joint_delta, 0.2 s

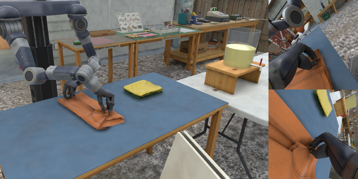R joints -8 48 -25 52 39 -69 -76, 606 40 33, 35 -11 -93, -4 99 -13, 0, tips 16 42 123, 23 57 125, 6 56 124, -10 41 60, -22 41 53. L joints 77 20 -108 105 66 -68 -62, 312 -22 23, 0 -30 -95, 0 95 -30, 5, tips 16 -37 124, 23 -58 125, 6 -58 125, -10 -40 62, -21 -40 56. Torso joints 565. Base. Camera 1480 -600 639, -66 63 -41, 68 73 3

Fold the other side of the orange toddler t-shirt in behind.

R498501500499500501502516t498488502i501506501m500506501r500499506l501499503 L503502498502502500500510t499505501i500496500m500495500r500500502l500500502 B500500500
